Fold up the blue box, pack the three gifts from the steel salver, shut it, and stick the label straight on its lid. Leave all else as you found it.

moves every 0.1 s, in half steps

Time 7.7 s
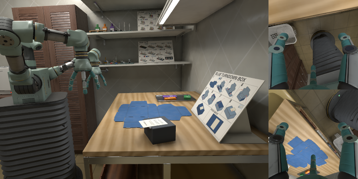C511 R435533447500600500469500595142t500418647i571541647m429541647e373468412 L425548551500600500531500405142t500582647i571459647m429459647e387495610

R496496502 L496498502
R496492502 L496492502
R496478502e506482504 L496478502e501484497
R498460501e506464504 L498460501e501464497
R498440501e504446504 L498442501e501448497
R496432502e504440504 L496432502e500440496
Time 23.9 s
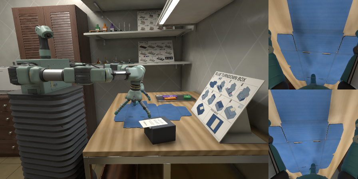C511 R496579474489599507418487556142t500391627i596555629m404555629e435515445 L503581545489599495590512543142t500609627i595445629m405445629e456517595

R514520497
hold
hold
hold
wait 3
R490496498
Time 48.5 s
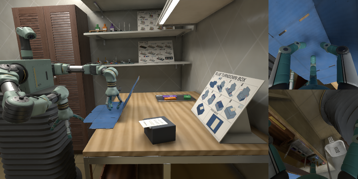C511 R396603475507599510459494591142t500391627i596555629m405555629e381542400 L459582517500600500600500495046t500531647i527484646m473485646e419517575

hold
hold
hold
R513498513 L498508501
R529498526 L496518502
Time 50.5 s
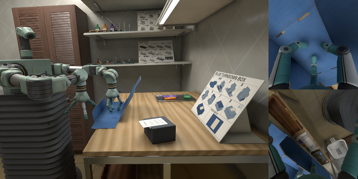C511 R420580480500600500458500591142t500391627i596555629m406556629e398523413 L460585517501600500600499495045t500532647i527487646m474488646e419519574

R566510498 Li501495502
R548512498 Lt500499500m498491503
R529508499 Li501494503
Lm498490503
R504500500m492500493 Lm497490503
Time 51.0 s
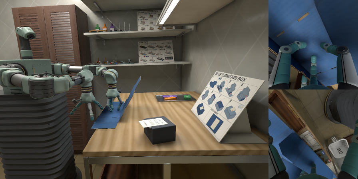C511 R427582480500600500458500591142t500391627i596555629m405556629e399523415 L460584517501600500600499494044t500531647i527486647m474486646e419518574

Li501493502m497490502
R500498500m491500493 Lm497490502
R482492500m491500492 Lm496491502
R461486502 Li501492502
R441486503m497499497 Lt500501500
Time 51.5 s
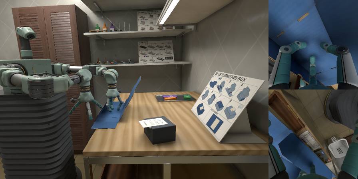C511 R424580480501600500459500591142t500391627i596555629m402554627e399523415 L460584517501600500600499494046t500531647i527486647m474482647e419518574

R432496503 Li501491502
R432514503502502499500m496502495 Lm496495502
R437526504504502498500m496503495 Lm496496502
R457524504m498503497 Lm496497502
Rm501503499 Lm496498502
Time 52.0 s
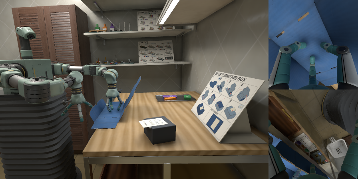C511 R412583481502600502460499591142t500391627i596555629m403554628e396527411 L460584517501600500600499494047t500532647i526485647m473481647e419518574

Rm502502501 Li502491502
Lm496499502
Lm496500502
R498498501 Li503491502m496501502
R503496479496496504500
R510492439487488509500 Lm496502502
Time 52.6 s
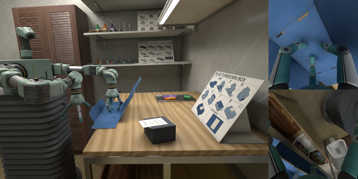C511 R412584479501600501459500591142t500391627i596555629m404555629e396527411 L460584517500600500600500494047t500532647i526484647m473481647e419518574

R517486400476480514500 Lm496503502
R520484378470476517500
R522482375471474519500 Lm495504502
R523482377471476519500 Li504492502m495504502
R535480395476480514500 Lm495505502
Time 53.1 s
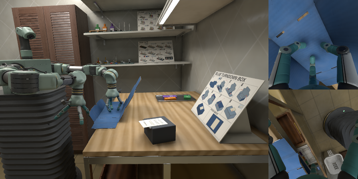C511 R416581455491598482444510582142t500391627i596555629m404555629e391516403 L460584516500600500600500494047t500532647i527484647m474482647e419519574

R548480427484484508500
R563478460493486504500 Lm495505502
R571478485498486501500 Lm494506502
R574478501500482500500
R574480514499482498500m499499499
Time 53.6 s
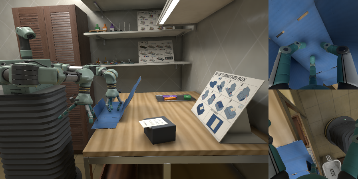C511 R428577447490597476434512575142t500391627i596555629m405556629e392509405 L459584516500600500600500494047t500532647i527484647m474483647e419519574

R571482529499480498500 Lm493506502
R565484541499480498500 Lm493507502
R561490550499472498500
R558496554500464500500m497500497
R555500557500452500500m497501497 Lm493507501
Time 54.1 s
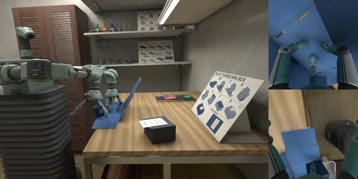C511 R442575455495597474421512560142t500391627i596555629m407553631e400506416 L459584516500600499600500493047t500532647i527484647m474483647e419519574

R550506560502444499500m496501497
R541510564502438499500m495503496 Li504492502
R528518569502434499500m495503496 Lm493506501
R514516560500444500500m497502497
R504512540499462498500 Li505493502
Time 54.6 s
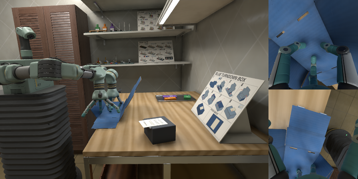C511 R449577468506597475403512523142t500391627i596555629m402555627e405506426 L459585516500600500600500494047t500531647i526484646m472485646e419518574

hold
Rm500501499
R494494483500518500500 Lm495504502
R485484452500550500500m501501500
R471478420500576500500 Lt500499500i506493502
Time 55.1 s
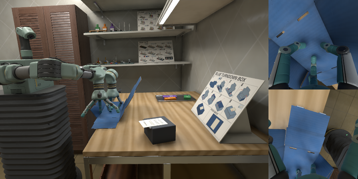C511 R448577465504597474406513532142t500391627i596555629m404555628e405506425 L459585516500600500600500494047t500531647i527484646m472486646e419519574

R457478405500586500500m500501499 Lm495503502
R474486399500572500500
R517494400500546500500m500500499 Li506494503
R564500401m499500499
R594504402 Lm495502502
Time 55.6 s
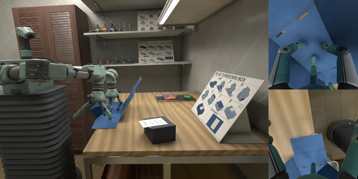C511 R449575445494597475426512566142t500391627i596555629m407554630e399506414 L459585516500600500600500494046t500530647i527484646m473486646e419519574

R605506414 Lt500501500
R607512437498500501500 Lm494501502
R605518468497502499500 Li505495503
R596522504
R585522531499504498500 Lm494501502
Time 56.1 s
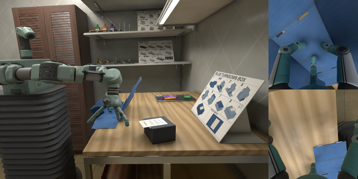C511 R470578435493597475427512567142t500391627i596555629m406554630e406510427 L459584516500600500600500494047t500531647i527484647m473486647e419518574

R559518551 Lm495500502
R522508558
R481496552499502498500
R448482535499504498500 Lm495500502
R431474523499508498500 Li506496503
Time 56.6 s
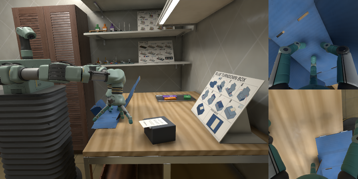C511 R471579444493597475429513569142t500391627i596555629m406554630e410511436 L460584516500600500600500494047t500531647i527483647m472485647e419518574

R425472524500510500500m498502498 Li506496502
R428474536500510500500 Lm495499502
R438476551501510502500m498502498 Li506496502m495499502
R446482563501514502500
R455488572501520502500m499502499 Li506497502m495498502
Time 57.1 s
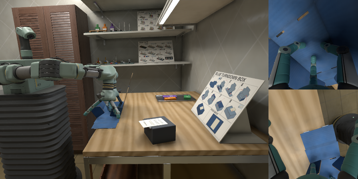C511 R458574452491597476435513575142t500391627i596555629m404554629e406506427 L460585516500600500600500494047t500531647i527483646m473485646e419518574

R465498578501526502500
R473504581501532502500
R488512582501536502500m499502498
R500520580500538500500
R512520568500532500500 Li506498503m495497502
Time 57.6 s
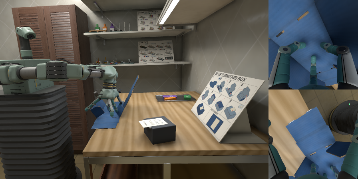C511 R454576468486597479454513588142t500391627i596555629m404556629e409509434 L460585516500600500600500494047t500531647i527483646m473485646e419518574

R509516545m499501498
R505506520
R500500504500502500500 Li506498503
R497494486500494500500
R491484455500478500500m498500498
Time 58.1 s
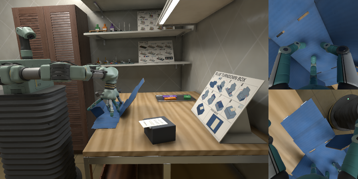C511 R455577471484597479458512590142t500391627i596555629m405556629e411511439 L460584516500600500600500494047t500531647i527484647m472485646e419518574

R493476423500462500500 Li506499503m496496502
R502476401500454500500
R498484394504460498500m497501497
R476498394509478496500m498501498e451504397
R457506410513494494500m498501499e444516392 Li507499502
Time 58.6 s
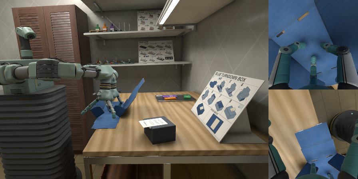C511 R453574452491597479438511577142t500391627i596555629m406555629e405506424 L460584516500600500600500494047t500531647i527484647m472485646e419518574

R460506442511504495500e455522420 Lm496495502
Re477510462
Li506500502
hold
hold
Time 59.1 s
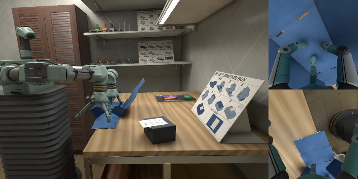C511 R449575447493598483439509579142t500391627i596555629m404556628e399509413 L460585516500600500600500494047t500531647i527483646m473485646e419519574

R470504470507506496500
R438510439515512495500 Lm495494503
R408520419518522491500 Li506501503
R393524420518526491500 L496520504
R387528431514530493500
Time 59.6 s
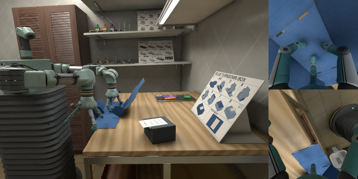C511 R436579434496600493449504586142t500391627i596555629m404556629e385512398 L459584516500600500600500495046t500531647i528484647m473485647e419519574

R384528437513532494500
R384530442511534495500
R388528446508532494500 Lm495493502
R419520462505524497500 Li506501502
R454510480
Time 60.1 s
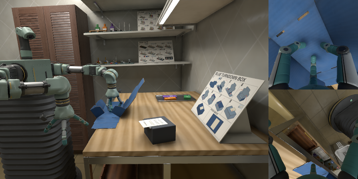C511 R414584424500600500468500595142t500391627i596555629m404556629e361518381 L459584516500600500600500495046t500531647i527484647m473485647e419519574

R487502496
Lm495493502
hold
hold
R504532500
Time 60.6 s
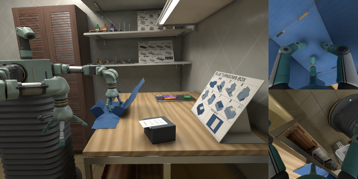C511 R414585423499600500469500595142t500391627i596555629m404556629e359518380 L459584516500600500600500495048t500531647i527484647m472483647e419519574

R510566502
R518590509500498500500 Li505501501m497496501
R527584518
R538556532
R548524543 Lm498498502
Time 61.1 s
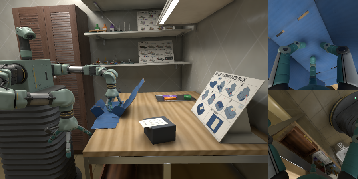C511 R419600426499600500468499595142t500391627i596555629m404556629e364525383 L459585516500600500600500495049t500531647i528484646m471482646e419519574

R544482538499500498500 Lt500499500i502501501m499499501
R533450526 Lt500495499i495503499m505504499
R521426512 Lt500491498i490506497m510507497
R517416507500498500500 Lt500490497i487507496m513509496
R525408510500494500500m500500499 Lt500494498i490506497m510507497
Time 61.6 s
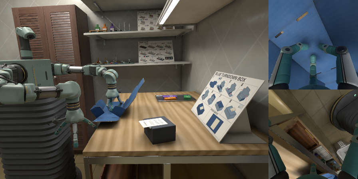C511 R425589430500600500468500595142t500391627i596555629m404555629e370522387 L460585516502600500600498494030t500525644i518489643m480488643e419519574

R533404517500490500500 Lt500499500i498501500m503502500
R543402528500488500500 Lt500502502i504498502m498499502
R548406538500488500500 Lt500504502i506497502m496498502
R550412551500486500500m498501498 Lt500504502i506496503m495497503
R551420562500486500500m498501498 Li506496502m494496502
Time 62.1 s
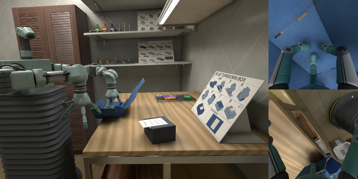C511 R434571436500600500460500592142t500391627i596555629m406554629e378513391 L460585516502600500600498494029t500525644i519490644m482490644e419519575

R544430574500488500500 Lt500504502
R535438588500492500500m498501498 Li506496503m494496503
R522450598m498502497 Lm494496503
R513462606e555474562 Lt500505502i506496503
R508478610e555486564
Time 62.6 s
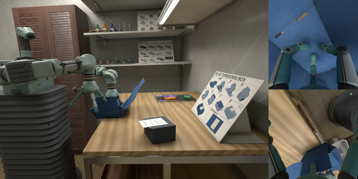C511 R440560454500600500456500590142t500391627i596555629m407554631e390506403 L460585516502600500600498494032t500526645i520489644m480489644e419519575

R504492601m495503495 Lm494496502
R501498538500498500500
R497502463m494503494
R495510402
R489522380m495503495
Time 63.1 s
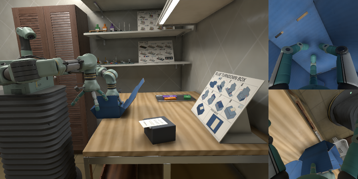C511 R440560454500600500455500589142t500391627i596555629m405554629e392505405 L460585516502600500600498494033t500526645i520489644m479488644e419519574

R478542384500504500500
R462556398500508500500m495503495
R446570415500514500500m500501500
R433574433500516500500m502499502
R412554454499522498500
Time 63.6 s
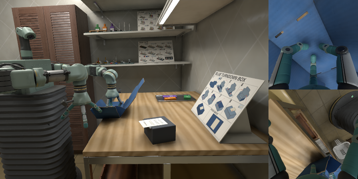C511 R431573435500600501462499593142t500391627i596555629m403556627e378512392 L460585516502600500600498494033t500526645i520489644m479488644e419519575

R393528478499528498500
R377502495500532500500
R378492503498532501500
R411490505499524503500
R451494504
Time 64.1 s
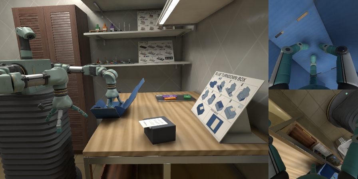C511 R410575433501600500481500598142t500391627i596555629m404555629e362515382 L460585516502600500600498494034t500526645i521489644m478488644e419519575

hold
hold
hold
R495486516504470504500 L494498505
R488474530508442512500 L494480505501498502500t500506501i507495502m494496502
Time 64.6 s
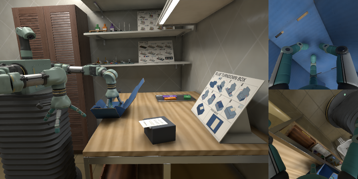C511 R408574434499600501476499597142t500391627i596555629m404555629e361515381 L459585516501600500600499494036t500527645i522488645m477487645e419519575

R484462544512418514500 L495462507t500508501i509494502m492495502
R481460547513412516500 L496446506t500507501i508495501m493495501
R479458548513412518500 L494438505
R479460547513412518500e548468529 L493438504500498500500
R479460548512410519500 L493440504
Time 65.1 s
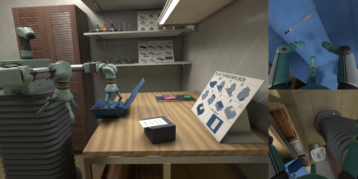C511 R404566443485599505425485565142t500391627i596555629m404555629e368510385 L459575517501600500600499495055t500536647i531482646m469482646e419513576

R481460547513410518500 L496440504
R482460549513410518500 L496442504
R481462547513410518500 L496442504500498500500
R479462548513410516500 L495440503
R484464553513416516500 L491444509500496500500
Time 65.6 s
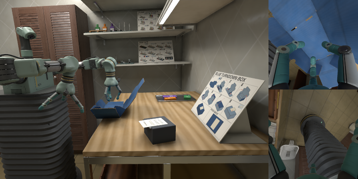C511 R401559452471596499404471506142t500391627i596555629m404555629e379503393 L459563518501600500600499497056t500536647i531482646m469482646e419505577

R507472572508440512500 L470458539504482500500
R537484596505466506500 L447478573509464500500
R560492615501488502500 L428492603513452500500
R569496624 L420500614515446499500e482502603
R569498624 L417502615517446498500e479506597
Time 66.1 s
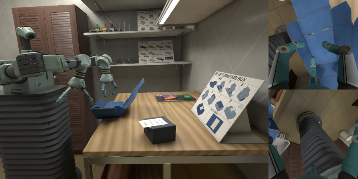C511 R409556472467594495407467486142t500391627i596555629m404555629e395499410 L448560534500600508597498523056t500536647i531482646m469482646e417501590

R568498623 L415502612517444498500
R567498621 L417500611517444498500
R567502621 L419500610515444499500
R564516609 L420500612516444501500
R560536593 L420502612516446501500
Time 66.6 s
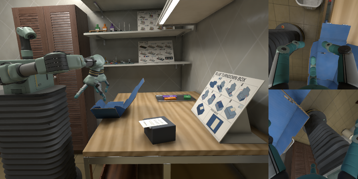C511 R423558496467594495407467486142t500391627i596555629m404555629e408499435 L431561557497598518581492558056t500536647i531482646m469482646e410502610

R548560561 L420506612515450499500
R538578532 L419512610513456500500
R528590511 L420526605511470499500
R522588500 L426538598507482501500
R513564498 L446534567
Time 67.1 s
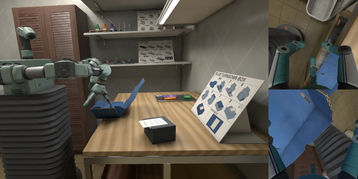C511 R431574502467594495407467486142t500391627i596555629m404555629e412509446 L416565579492597524564487575056t500536647i531482646m469482646e399505629

R505534497
L489504510
L497498499
hold
hold
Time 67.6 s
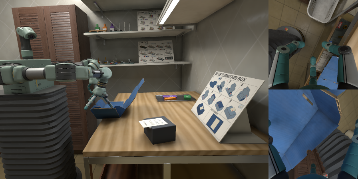C511 R432577502468595495407467486142t500391627i596555629m404555629e412511446 L413567582491597524564487575056t500536647i531482646m469482646e396507634

hold
hold
R496496497 L497498495
hold
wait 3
Lt500511500i491505500m490495500
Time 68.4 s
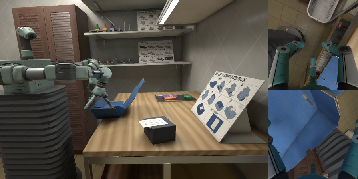C511 R432577502468595495406467486142t500391627i596555629m404555629e412511446 L413567581491597524564487575056t500536647i531482646m469482646e396507633

Lt500529500i490506502m479488501
Lt500524500i481511492m479488500
Lt500527497i481511491m479488498
Lt500530492i481511490m479488496
Lt500526492i483510488m479488494
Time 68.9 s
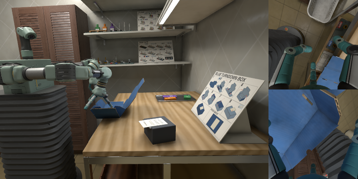C511 R432577502468595495406467486142t500391627i596555629m404555629e412511446 L413567581491597524564487575085t500574645i508495639m442466646e396507633

Lt500520493i484509487m479488492
Lt500513495i485509485m482490492
Lt500510496i487508484m487492493
Lt500509496i488507483m490494495
Lt500508496i491505485m492496496
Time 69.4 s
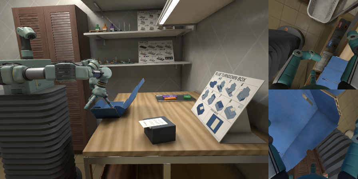C511 R432577502468595495406467486142t500391627i596555629m404555629e412511446 L413567581491597524564487575125t500599635i486508618m416452636e396507633

Lt500508496i495503487m494496497
Lt500507495i498501489m494496496
Lt500507495i499500491m494496496
R496502497 L500502496t500507495i500500492m494497496
R494512496 L504512491i501500492m494497495
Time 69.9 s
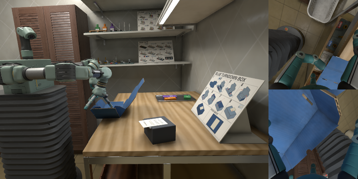C511 R432577502468595495406467486142t500391627i596555629m404555629e412511446 L413567581491597524564487575142t500611628i481511601m406445630e396507633

R491522496 L507522487t500506494
R491526496 L511528486t500503496m498499498
R491526496 L511528486t500501498
R491526496 L511528486t500497501
R489528496 L511528486t500498501
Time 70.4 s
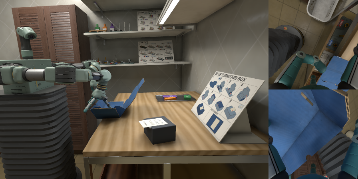C511 R431581502469595495406469486142t500391627i596555629m404555629e412514445 L416573579491597524564487575142t500613625i483511595m403444627e398510631

R489534496 L511530486
R489534496 L511524486
R491532496 L509516491
R493528495498500514500
hold
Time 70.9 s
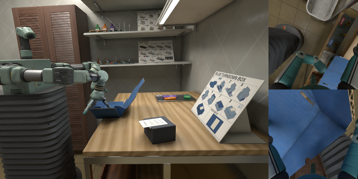C511 R430583502476597497404475486142t500391627i596555629m404555629e411516442 L417577577491597524564487575142t500612626i483511595m403444627e400513628

hold
R493522495 L499498498
L504500498
L524506499498502501500
Rt500501501 L550512497498504501500
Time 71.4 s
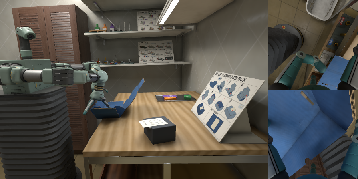C511 R430583502476597498404476486142t500391627i596555629m404555629e411516442 L419578577491597524565487575142t500612626i483511595m403444627e400513628

L569504499499508503500
L577490497501512502500
L579476492500518500500
L578472481500520500500m499500499
L572472466499522498500m498500499
